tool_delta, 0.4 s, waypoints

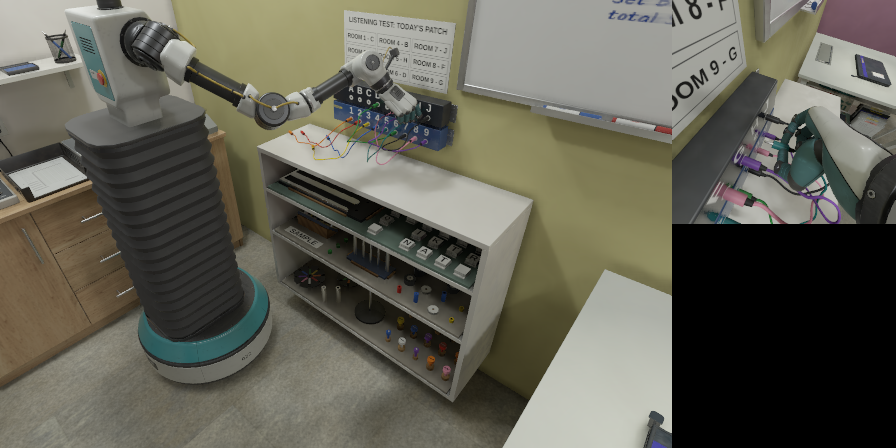R 213 510 1261, 22 90 37, 74 9 -67, 1, tips 18 35 106, 20 55 108, 7 45 62, -10 44 55, -22 42 50. Base. Camera 1549, -2 58 81, 100 3 0

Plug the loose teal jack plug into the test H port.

R501502501499498502499t501510496i501491495m500500500r500500500l501499501
